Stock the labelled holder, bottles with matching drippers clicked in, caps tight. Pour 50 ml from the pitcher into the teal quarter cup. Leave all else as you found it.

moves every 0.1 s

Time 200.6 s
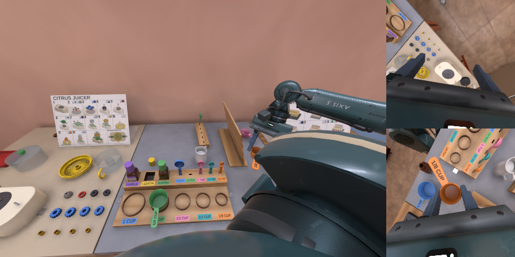C538 R554588324476593472424500565044e618537283 L375542249500600500423500436110e382516180 E460538

R450529467499478501500
R455542470499480501500
R462551475499482501500
R470556480499484501500
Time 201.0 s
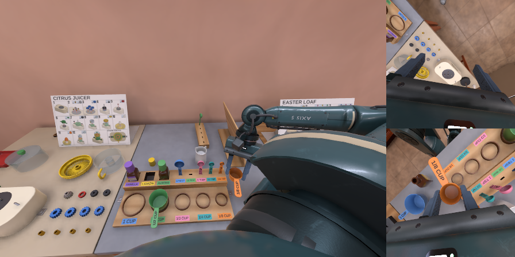C538 R536604312485592465408501539044e611538302 L375543249500600500423500436110e382516180 E460538

R479554485500487501500
R488547491500491501500
R494536495500495501500
R498525498500497500500
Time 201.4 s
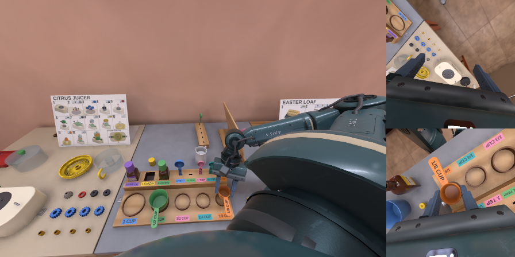C538 R529624307490592462403500526044e602542316 L375543249500600500423500436110e382516180 E460538

R499514499501498500500
hold
R500501500
hold
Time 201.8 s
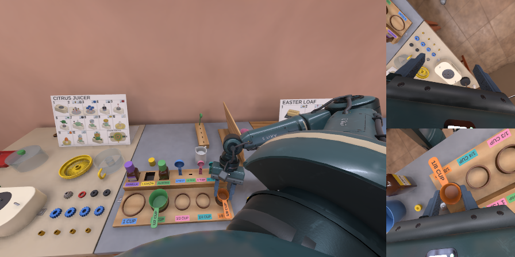C538 R529628307491592463403500524044e601543318 L375543249500600500423500436110e382516180 E460538

hold
R500501500499500500500
R499502500497500499500
R499504500497500499500
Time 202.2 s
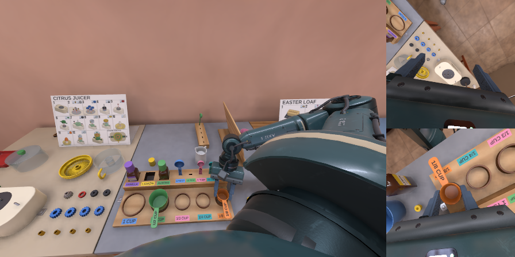C538 R529629307491592461403501524044e600543319 L375543249500600500423500436110e382516180 E460538

R500504501
R501504500
R500505500
R500506500
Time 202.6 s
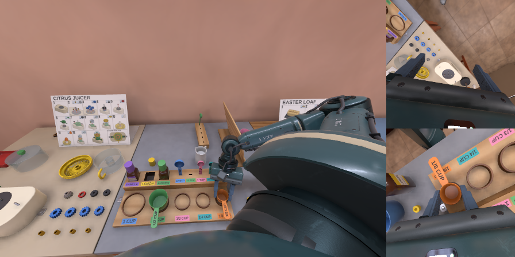C538 R529631308492591460403502524044e599544320 L375543249500600500423500436110e382516180 E460538

R500506500
R500505500
R500505500
R500504500
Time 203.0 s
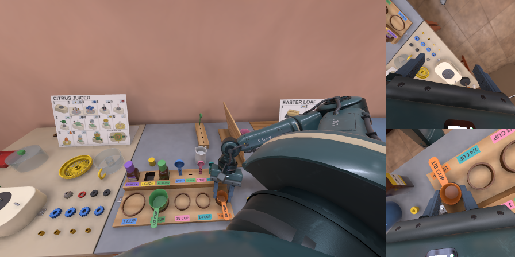C538 R529633308492591460403502524044e598545321 L375543249500600500423500436110e382516180 E460538

R500500500
hold
hold
hold
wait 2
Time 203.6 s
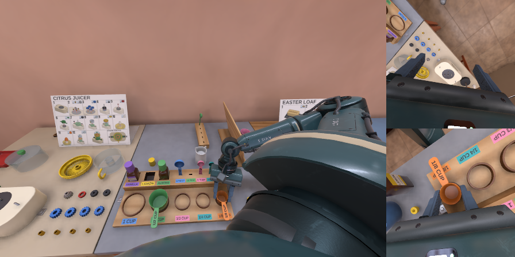C538 R529633307492591460403502524044e598545321 L375543249500600500423500436110e382516180 E460538

R500500500500500500511
hold
hold
hold
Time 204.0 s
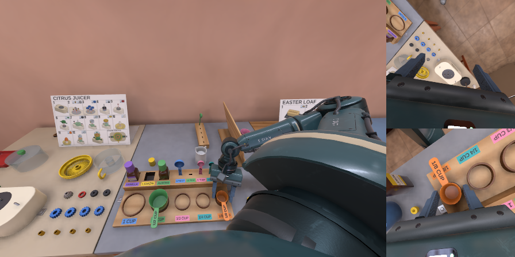C538 R529633307492591460403502524055e598545321 L375543249500600500423500436110e382516180 E460538

hold
R500494502
R501484504500500500486
R500470508500505500500
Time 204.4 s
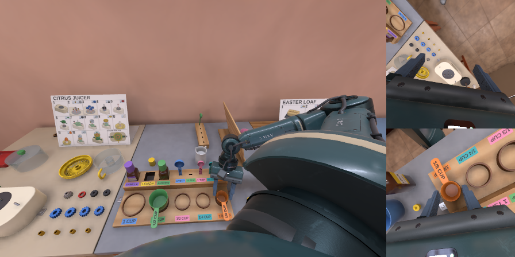C538 R529628309491591460403502525046e599544319 L375543249500600500423500436110e382516180 E460538

R498456512499512500500
R493449523499521500500
R487449536498529500500
R482457549498537501500
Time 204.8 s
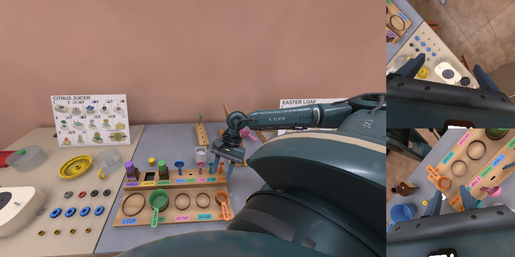C538 R525607321477591464417502556041e605539312 L375543249500600500423500436110e382516180 E460538

R479467558498542502500
R480477562498545503500
R482485562499545503500
R484490562500546503500
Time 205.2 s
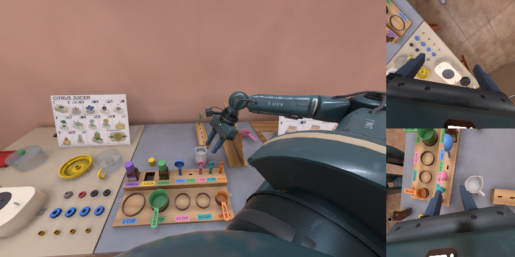C538 R518598346457589484468501595041e604539313 L375543249500600500423500436110e382516180 E460538

R485494562500546503500
R487496562501546503500
R490498562502546503500
R492499563502546503500
